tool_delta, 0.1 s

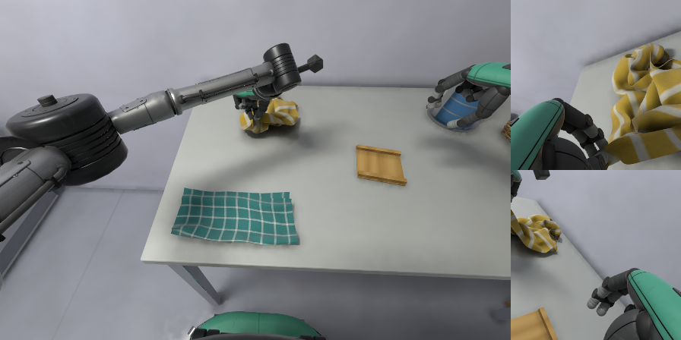R 383 290 373, -10 97 23, -37 -25 89, 38, tips 15 21 124, 24 73 125, 6 73 126, -10 40 66, -22 39 60. L -3 390 493, -4 100 5, 51 7 -85, 0, tips 16 -42 122, 24 -56 125, 6 -54 124, -10 -43 56, -22 -42 51. Base. Head 3 46. Camera 490, 0 79 62, 100 1 0

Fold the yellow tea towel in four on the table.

R500500500500500500501t500499501i500500500m500500500l500500499 L475494480502500504500t501488495i499507498m500506497r500500500l501501500
